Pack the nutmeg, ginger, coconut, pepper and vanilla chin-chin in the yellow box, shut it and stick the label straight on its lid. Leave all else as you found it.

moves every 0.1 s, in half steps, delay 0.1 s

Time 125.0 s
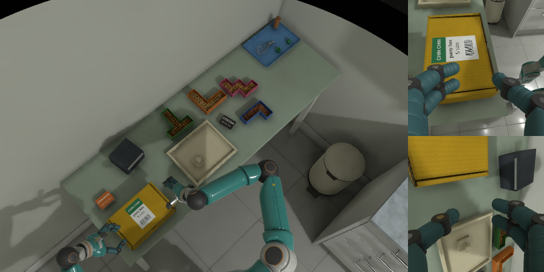C566 R492881362460582540442443558040t500470646i512528647m488528647e583843370 L441882312561567543557500418040t500529646i512472647m488472647e435877228

L482494484e488484484
L493500495
hold
hold
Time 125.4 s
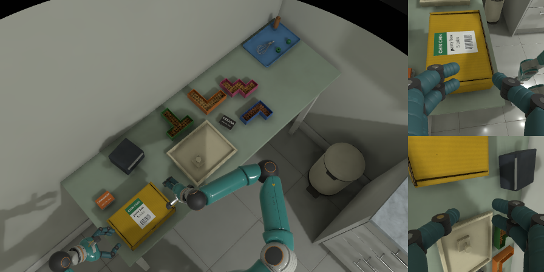C566 R492881362460582540442443558040t500471646i512528647m488528647e583843369 L438881309561567543557500418040t500529646i512472647m488472647e431874224

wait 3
L500504500
R502502499
hold
hold
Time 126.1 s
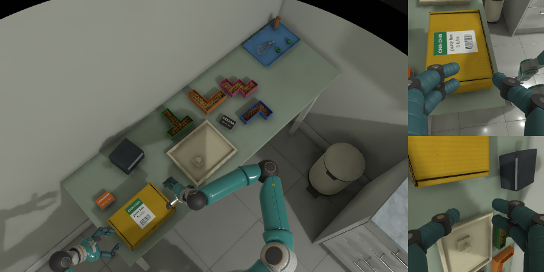C566 R492882361460582540442443558040t500471646i512528647m488528647e583843369 L438881309561567542557500418040t500529646i512472647m488472647e432874224

hold
hold
hold
hold
